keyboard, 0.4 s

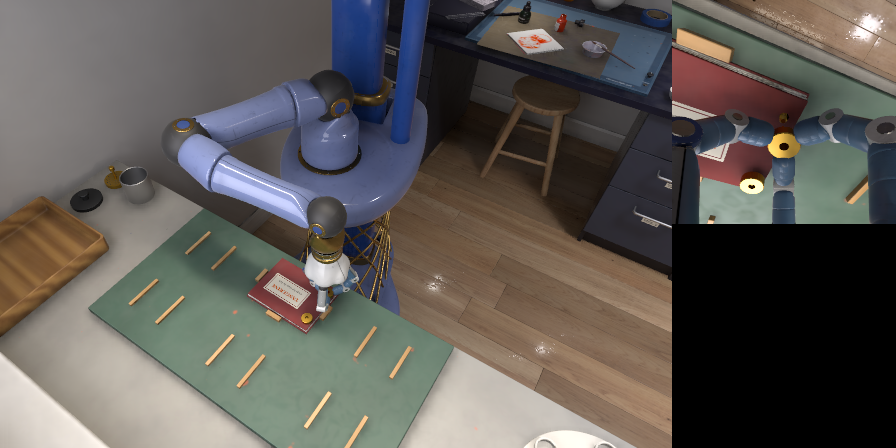R -13 908 600, 1 100 0, 74 -1 -67, 18, tips 0 -17 131, 15 8 131, -15 8 131. Base. Camera 949, 0 75 66, 100 0 0

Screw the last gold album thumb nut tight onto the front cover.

> d1 f3 w10 x15
